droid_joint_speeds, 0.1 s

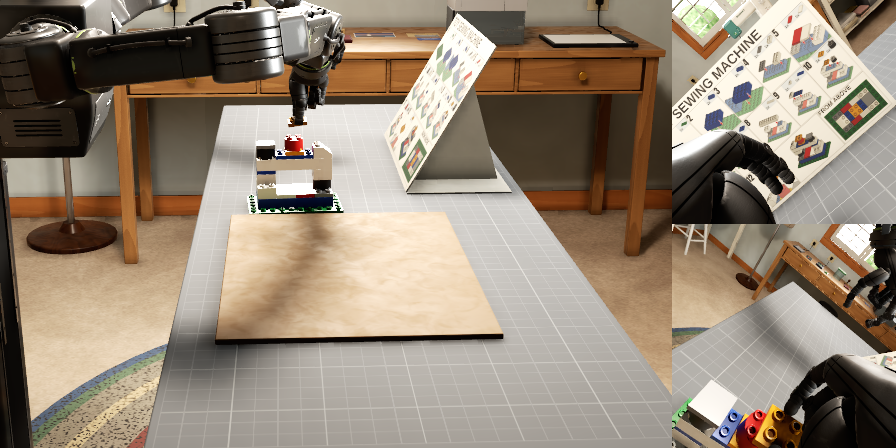R joints 100 25 -97 101 116 -49 -21, 434 63 152, -8 3 -100, -1 100 3, 16, tips 14 19 91, 14 58 92, 5 37 53, -9 35 47, -18 35 43. L joints 122 81 -110 119 77 -69 41, 483 340 202, 0 0 -100, -100 1 0, 44, tips 13 -11 104, 20 -67 105, 5 -67 105, -9 -34 55, -18 -32 50. Torso joints 639. Base. Camera 392 -1668 565, 6 94 -32, 100 -6 0

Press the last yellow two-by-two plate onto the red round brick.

[-0.10, -0.05, -0.01, -0.04, -0.06, 0.02, -0.06, 0.98, 0.000, 0.000, 0.000, 0.000, 0.000, 0.000, 0.000, 0.000, 0.000, 0.000, 0.000, 0.000, 0.000, 0.000, 0.000, 0.00, 0.00, 0.00, 0.00, 0.00, 0.00, 0.00, 0.46, 0.000, 0.000, 0.000, 0.000, 0.000, 0.000, 0.000, 0.000, 0.000, 0.000, 0.000, 0.000, 0.000, 0.000, 0.000, 0.000, 0.000, 0.000, 0.00]
